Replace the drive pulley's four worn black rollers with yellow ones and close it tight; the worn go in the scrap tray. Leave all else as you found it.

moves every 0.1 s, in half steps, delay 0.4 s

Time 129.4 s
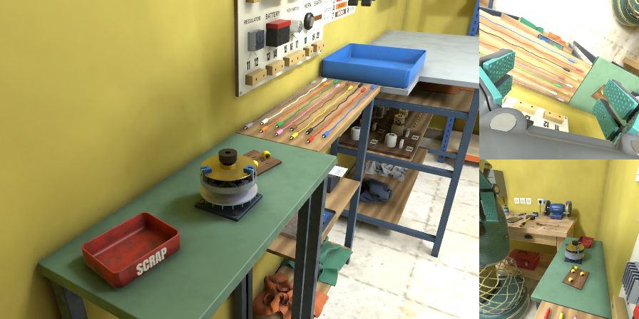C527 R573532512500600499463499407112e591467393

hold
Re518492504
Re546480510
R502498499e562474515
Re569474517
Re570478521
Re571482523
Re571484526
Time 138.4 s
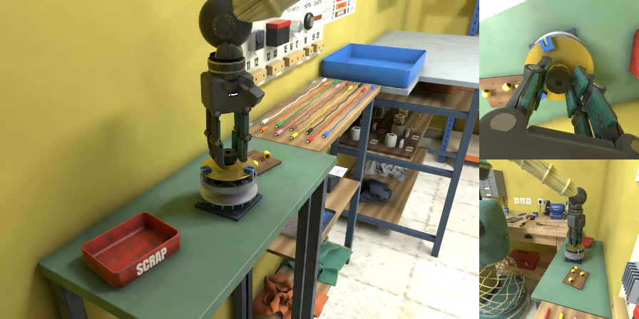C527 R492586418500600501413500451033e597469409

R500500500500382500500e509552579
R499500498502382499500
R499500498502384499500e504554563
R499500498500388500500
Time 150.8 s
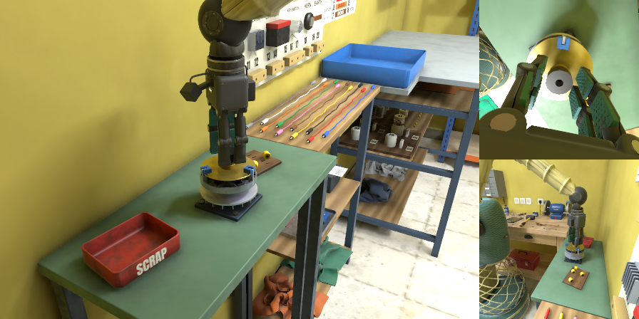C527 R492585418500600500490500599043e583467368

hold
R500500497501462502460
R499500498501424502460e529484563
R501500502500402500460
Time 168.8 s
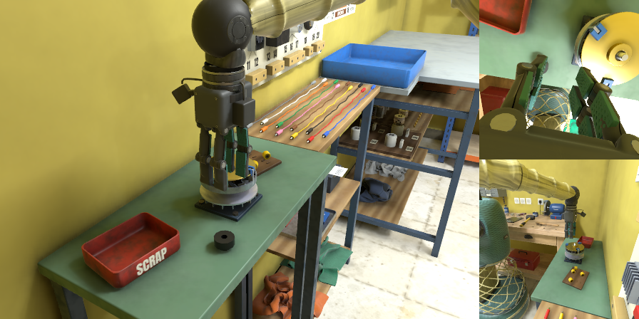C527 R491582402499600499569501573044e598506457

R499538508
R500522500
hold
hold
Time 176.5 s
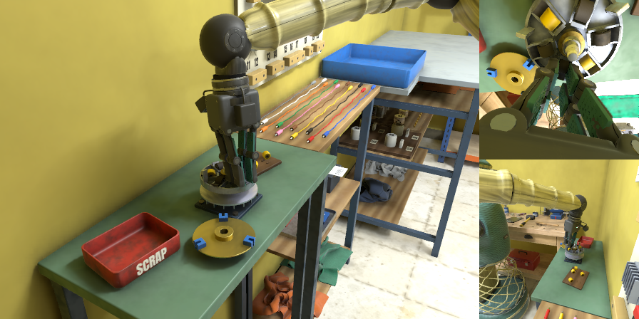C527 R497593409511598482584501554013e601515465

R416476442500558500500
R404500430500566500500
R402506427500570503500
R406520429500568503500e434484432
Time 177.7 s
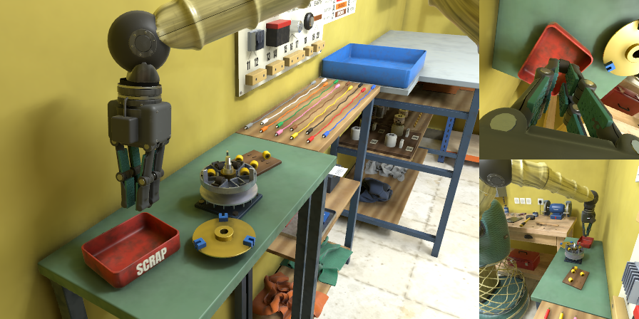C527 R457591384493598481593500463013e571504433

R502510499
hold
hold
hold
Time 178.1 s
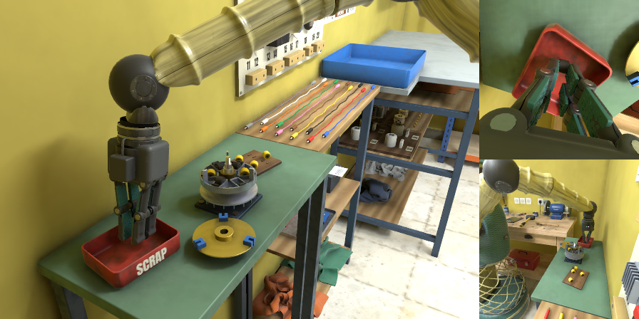C527 R455605383491598481591500459013e567509434

hold
R500500500500500500510
R500500500500500500504
R500492500
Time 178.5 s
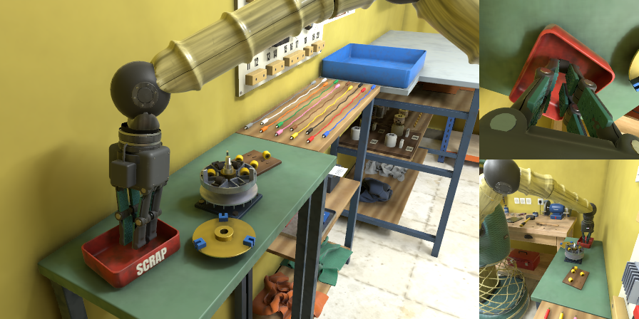C527 R455606382491598481591501459013e567509434

R502470499
R504442502
R514416512500502500500
R531406526
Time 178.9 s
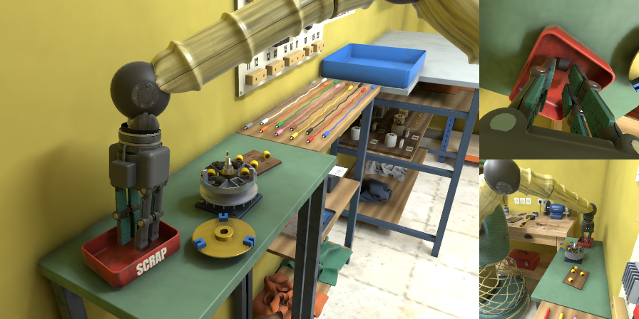C527 R455606383491598481591501459017e567509434

R553418545500502500500e568466535
R569440558499502498500e580476549
R580466569499502498500e587482556
R584486574500504500500e589490558
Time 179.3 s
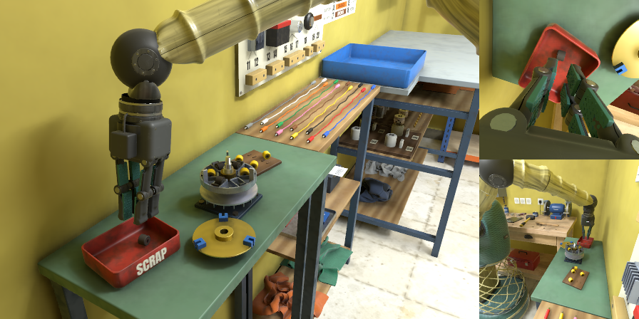C527 R459589386491598482591501458017e574501435

R587494574e589496558
R576504565500502497500e577502549
R549522540500502497500e546508533
R522534518
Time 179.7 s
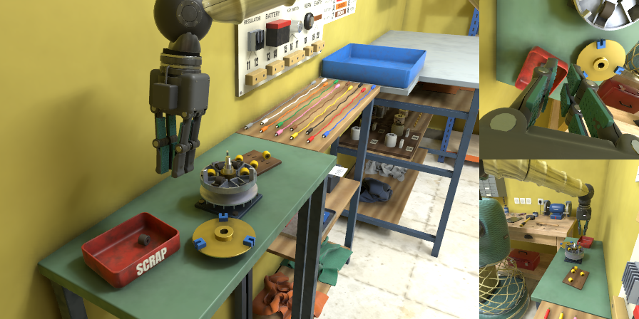C527 R475580400490598481590501456017e594497446

R507522505
hold
R502500499
hold
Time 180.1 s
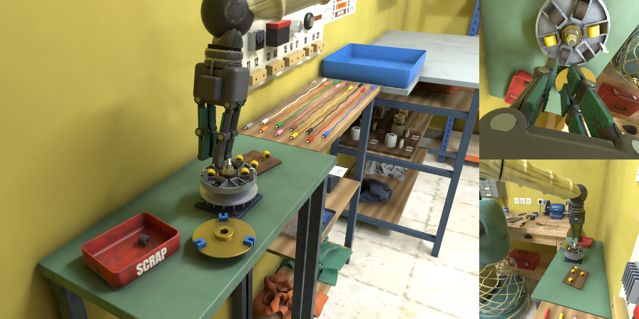C527 R487582410489598481589501455017e605498454

hold
hold
R499514496
R498528494
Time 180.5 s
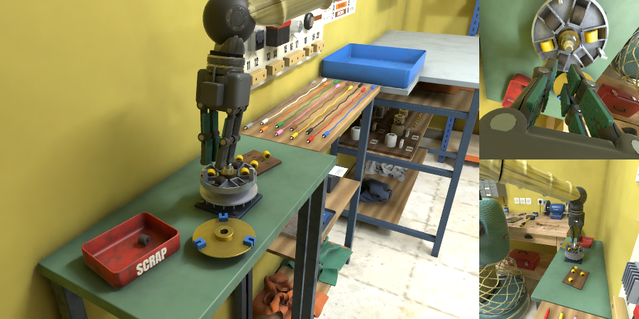C527 R487584410490598482589500455017e605498454

R498530494
R498524494
R498520494
R498516497
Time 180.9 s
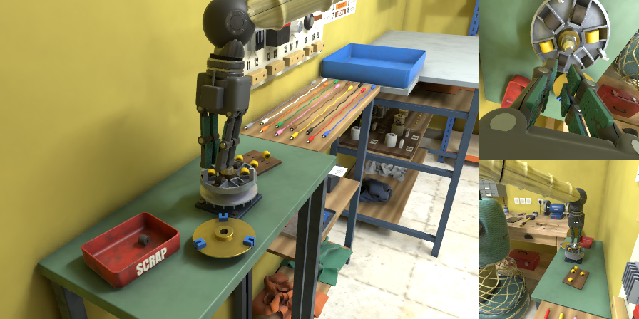C527 R487588409490598482589500455017e604499454

R499510498
hold
hold
hold
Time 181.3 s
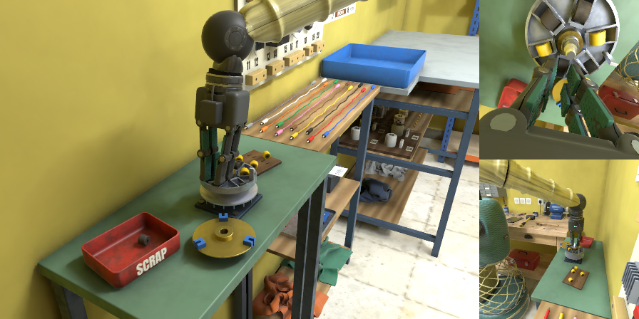C527 R487592409490598482589500455017e602500454

R499498498500500500483
hold
hold
hold
R502488503
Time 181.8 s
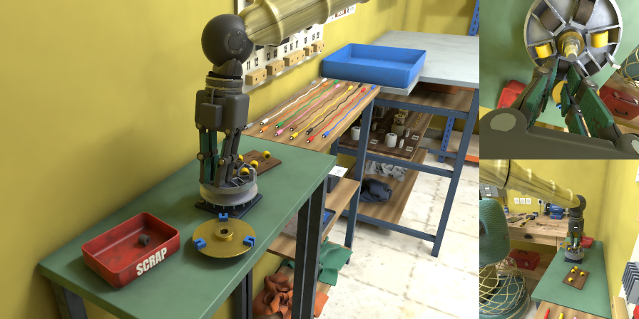C527 R487593408490598482589500455016e602500454

R505468506
R497444500500502500500e511488494
R482426486500506500500e498480481
R456438463500512500500e471474459
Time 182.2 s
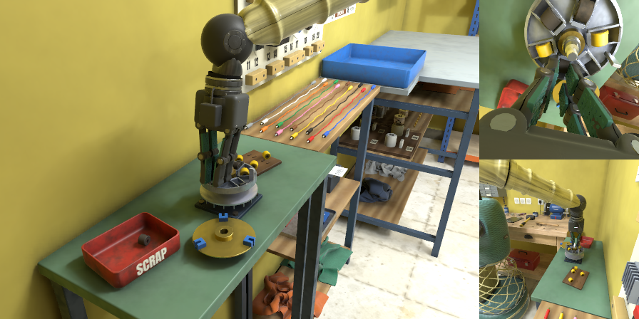C527 R487592409490598482589500455013e602500454

R432472436500518500500e437476440
R417498418500520500500e416484429
R412504414500520500500e413490426
R414514417500520500500e415498424
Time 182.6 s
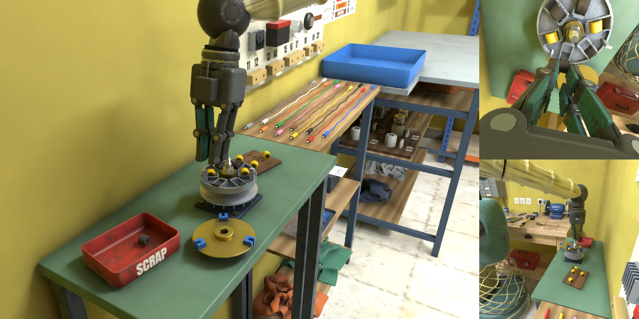C527 R484580407489598482588500452013e603497453

R420532421500520503500e417506428
R431560432500518503500e426516441
R449584451500514503500e435528460
R468590472500508503500
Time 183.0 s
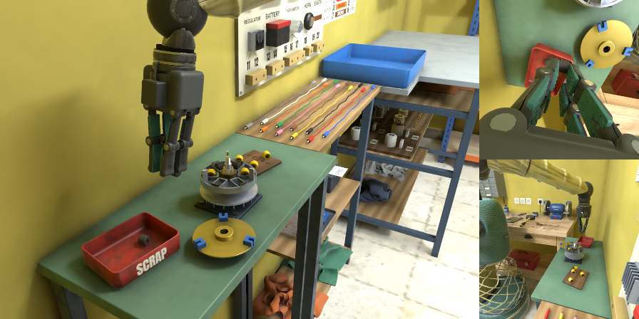C527 R464579388488598484578499438013e582493433

R486578488
R498558497
R500544500
R501530502
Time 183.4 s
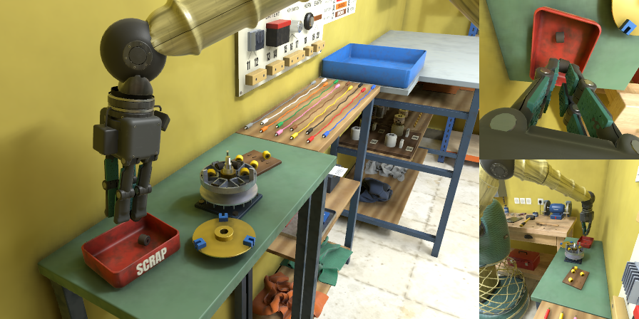C527 R452595377486598485571500430013e568499423

hold
R502502499
hold
hold
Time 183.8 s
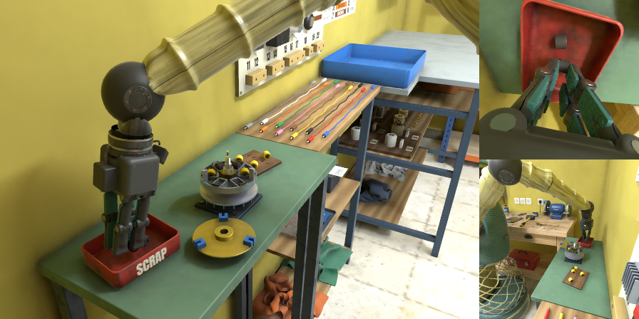C527 R451605376485598485571500430013e564502423

hold
hold
R501500502
hold
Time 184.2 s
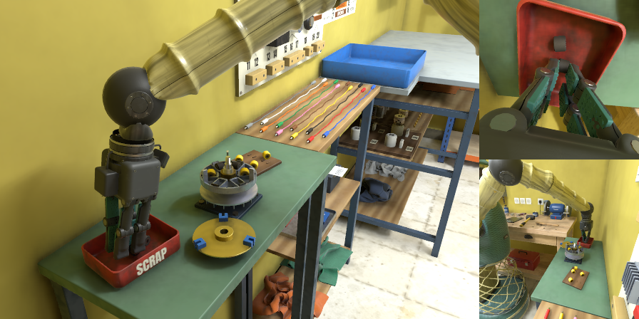C527 R452606376485598485571500430013e564502423

hold
hold
R499500498500500500510
R500500500500500500504
R500496500
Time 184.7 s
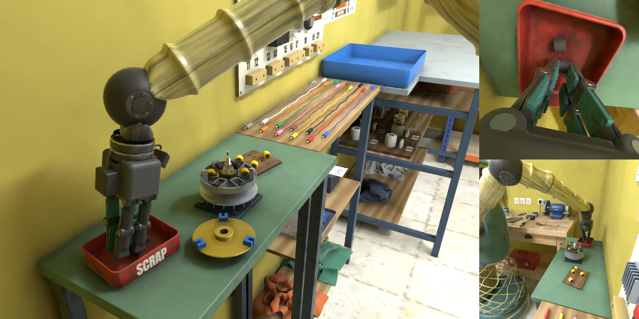C527 R452606377485598485571500430013e564502423

R500472500500502500500
R502442503500504500500
R515412516500518500500e540458499
R527398535500538500500e560440496
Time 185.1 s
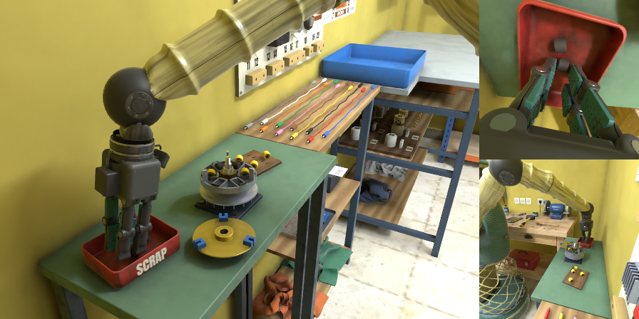C527 R452606377485598485571500430017e565502423

R545416561500564500500
R557442579500584500500
R566468590499596498500
R570486595499600498500
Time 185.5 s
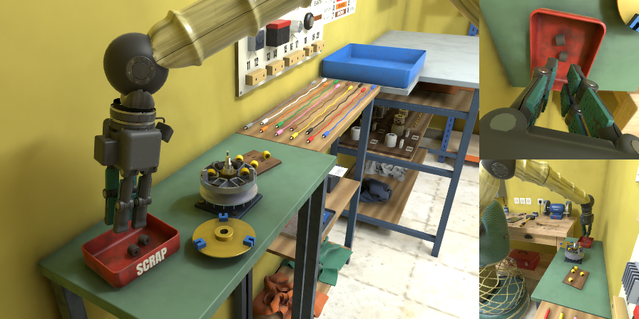C527 R455589381483598488560500420017e573493423

R570496595500602500500e553436435
R570498598502602499500
R568498596500600497500
R565500589499596498500
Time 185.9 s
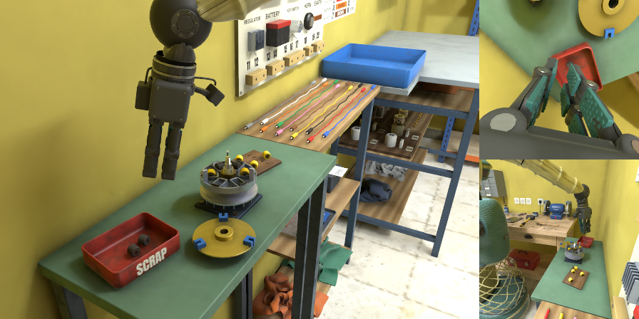C527 R468580400479598500495499400017e590475414

R546516568502570499500
R523532543502540499500
R506528521502518499500
hold
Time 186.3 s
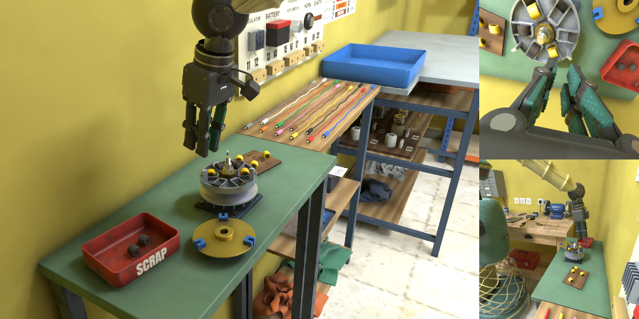C527 R482580418484598513434499425017e596467403

R502498499
hold
hold
hold
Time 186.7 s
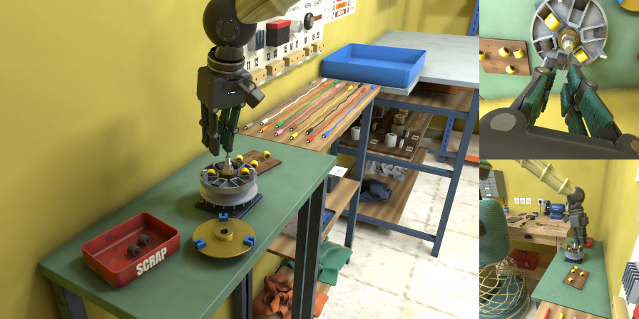C527 R487585426488598517416499446017e595465395

hold
hold
R499500498
hold
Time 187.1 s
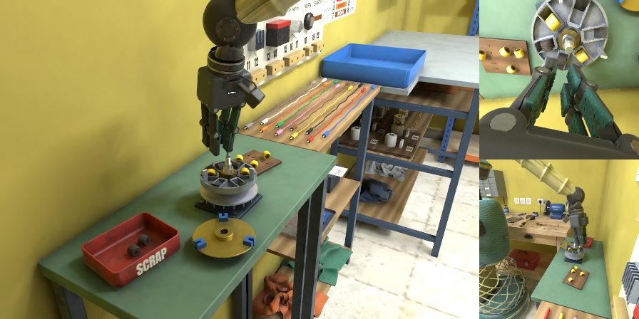C527 R487584426488598518416500446017e594465395

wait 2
R498516501e493506508
R498530504e485510510
R499532506e485510507
R498524504e485508504
R498518501e487508503
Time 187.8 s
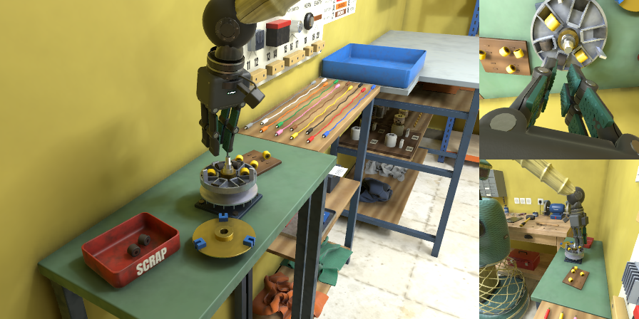C527 R486585426488598518416500446017e594466395

R498516501e490506503
R498510501e494504502
Re498502501
hold
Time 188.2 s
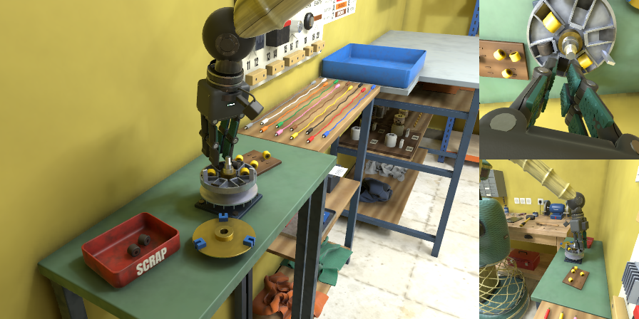C527 R486591427488598517416500446017e591468396

hold
R500500500500500500483
hold
hold
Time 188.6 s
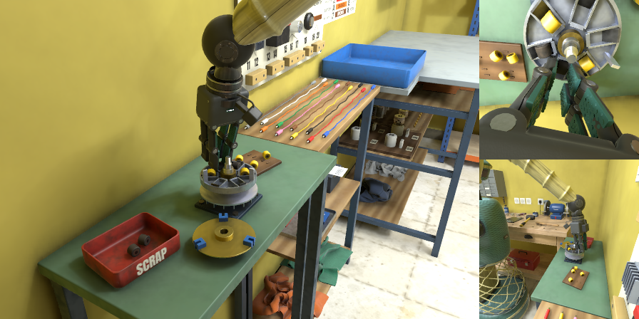C527 R486593427488598517416500446017e590468396

hold
R502496499
R503478495
R504454489500502500500
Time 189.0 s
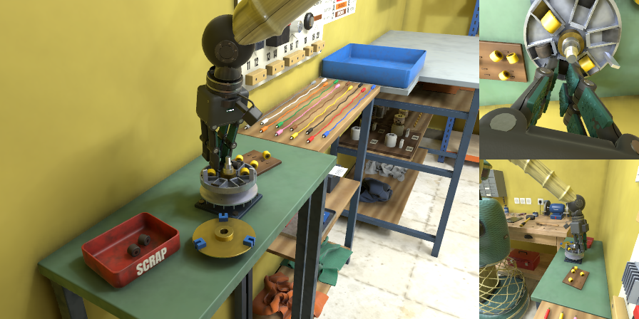C527 R486593427488598517416500446013e590468397

R496432470500512500500
R482428448499526498500
R458454424500542497500e462500410
R437486407500556497500e430520392
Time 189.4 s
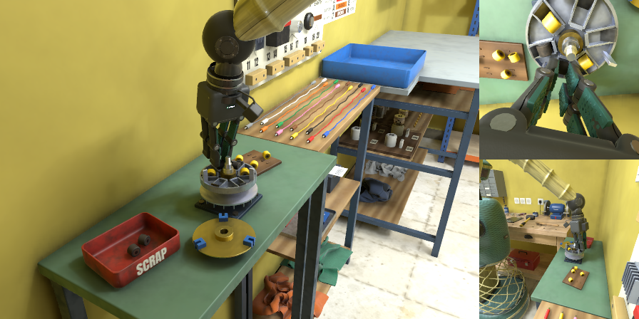C527 R486588427488598518416499446013e593466395

R428504402500562500500e417534385
R428504402498562501500e422542398
R430502402498564501500e431544445
R430508402500562500500e437546494
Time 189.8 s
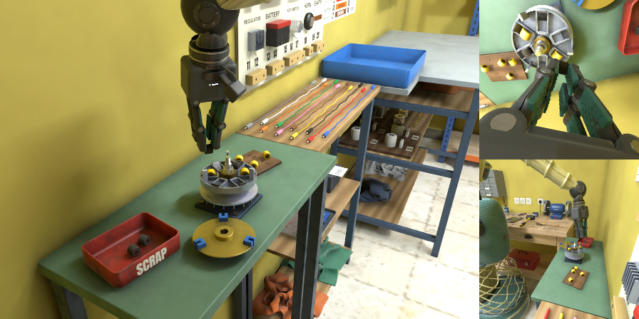C527 R478578411495598520403500474013e586466376

R433524408498560501500e434552506
R438542414498558501500e432560518
R450568430498546501500e437562517
R466590453498532501500e443558515
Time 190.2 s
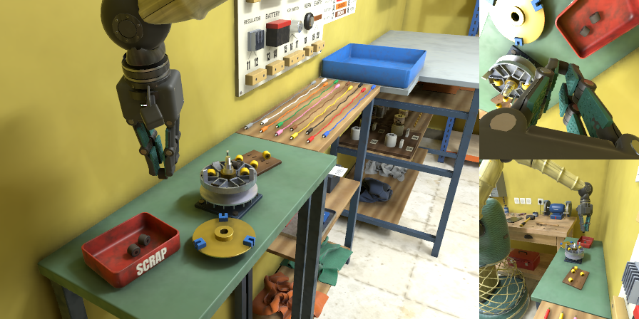C527 R464578392504598521401500517013e573473363

R481586476500516503500e460542524
R494568492500506503500e475526520
R502550499e485518510
R502538499
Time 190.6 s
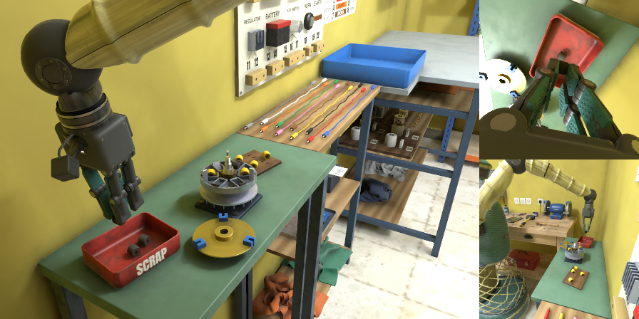C527 R451593374512598518416501555013e555489365

R500520500
hold
hold
R500500500
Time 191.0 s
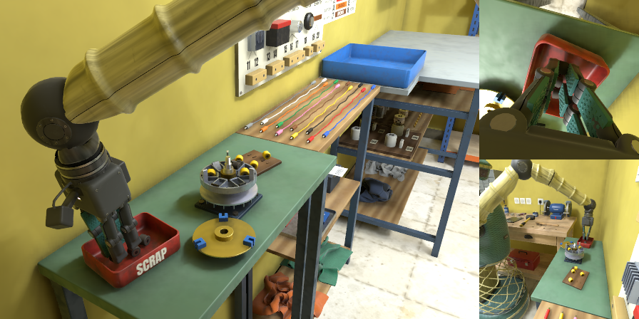C527 R450605373512598517418500557013e551494368

hold
hold
hold
R501500502
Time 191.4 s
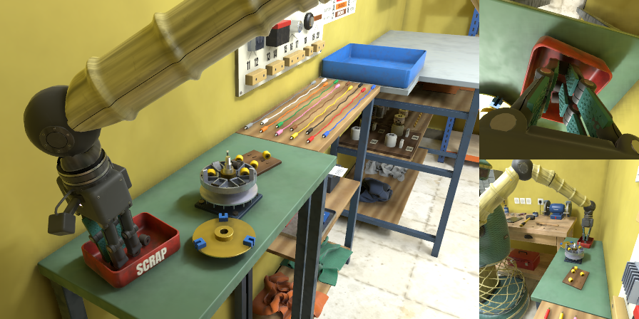C527 R450606373511598517418500557013e551494368

hold
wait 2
R499500498500500500510
R500500500500500500504
R500486500
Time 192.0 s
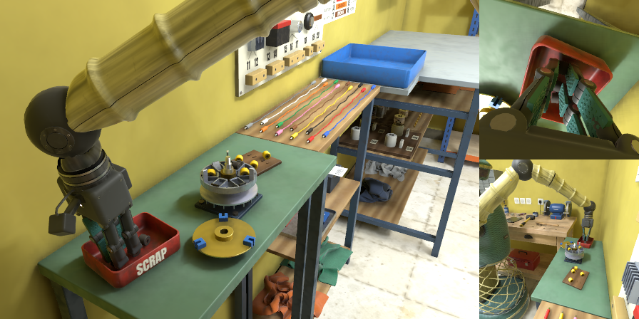C527 R450606373512598517418500557013e551494368

R502460499
R508432507
R518410519500498500500e537458514
R534410540e549450527
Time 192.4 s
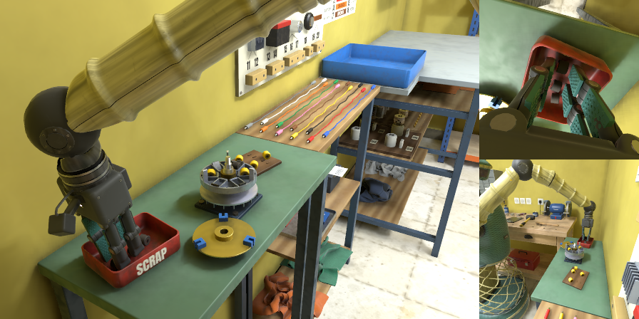C527 R450605373512598517418500557017e551494368

R554426562500496500500e560446537
R566452578500494500500e563448545
R572474586499494498500e562454550
R576490587500494497500e559460553
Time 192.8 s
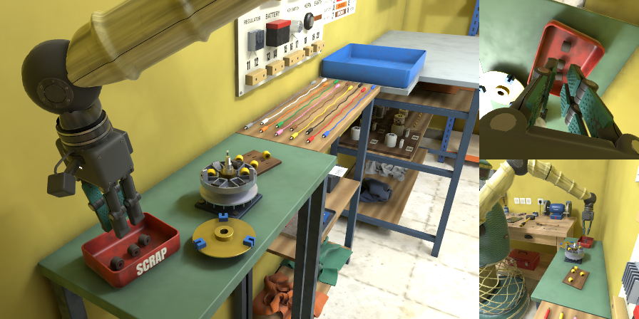C527 R453590376511598517417500556017e556488369

R575496589502494499500e561466551
R576496587502496499500e561470551
R576496587500496500500
R575496589500494500500
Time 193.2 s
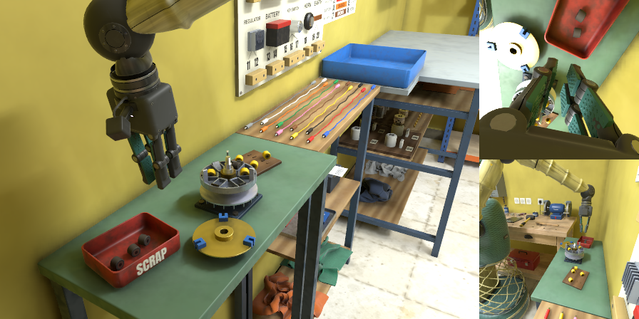C527 R470581396510598518415500552017e574475381

R575498586500494497500e558480548
R561510571500496497500e543488545
R537528547502498499500e518498529
R517530522502498499500
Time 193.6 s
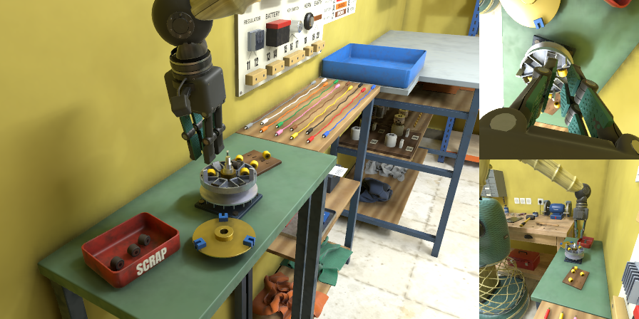C527 R487580415509598518412499548017e588468392

R504514505
hold
hold
R500516503
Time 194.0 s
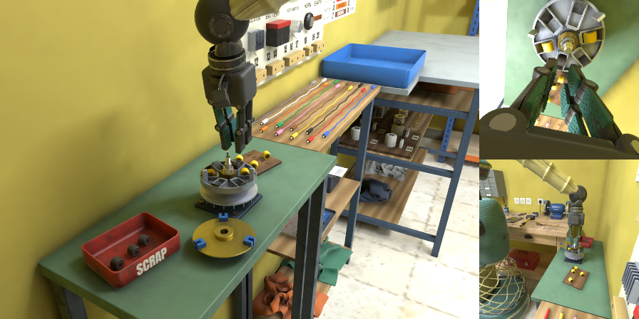C527 R496585426509598518411500546017e594467400

R502530506
R502530506
R502522503
R501518502
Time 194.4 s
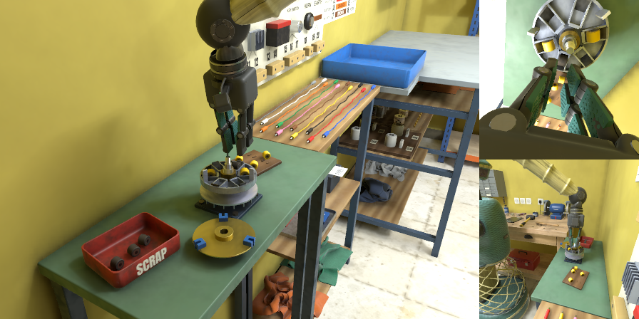C527 R496585427509598518411500546017e594467400

R501516502
hold
R500502500
hold
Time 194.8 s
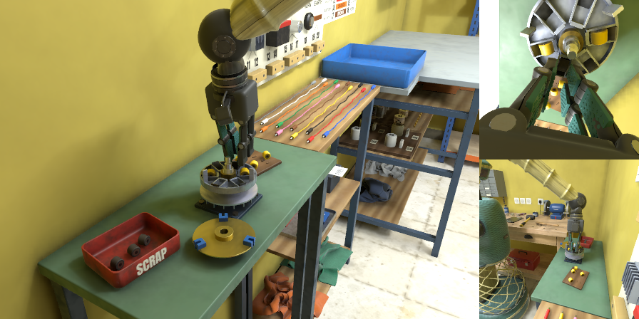C527 R497592428510598518411500546017e591469400

hold
R500500500500500500483
hold
hold
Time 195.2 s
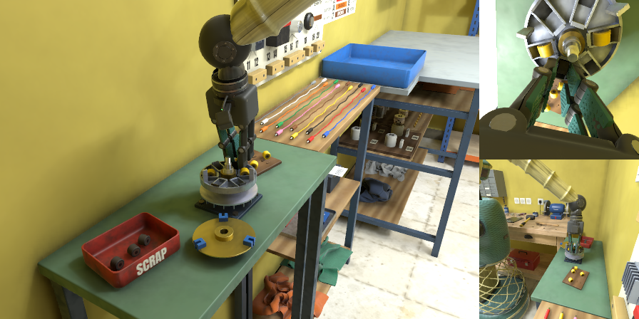C527 R497593428510598518411500546017e590469400

hold
R500486497
R497466492e516492498
R487444480500502500500e514490489
R470428462500504500500e505488473
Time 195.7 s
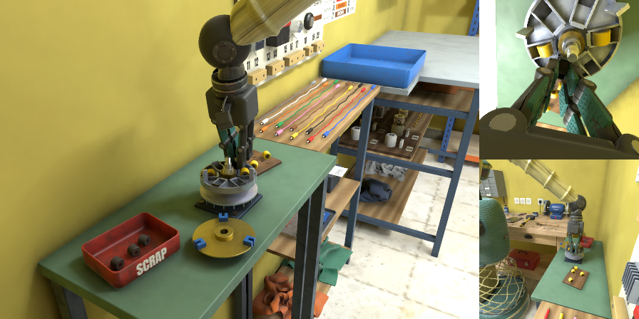C527 R497593428510598518411500546013e590469400

R450438443500508500500e481498459
R428470424500512500500e448516450
R414498417502516499500e427528446
R409504414500516500500
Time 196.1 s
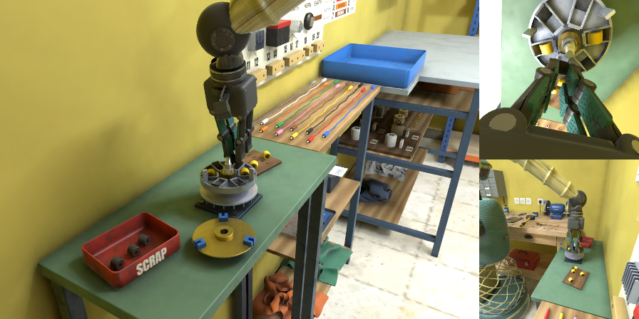C527 R495584425510598518412500547013e593467397

R411504412498516501500
R414504413498516501500e428544447
R413514416500516500500e429550452
R416530419500516500500e427558453
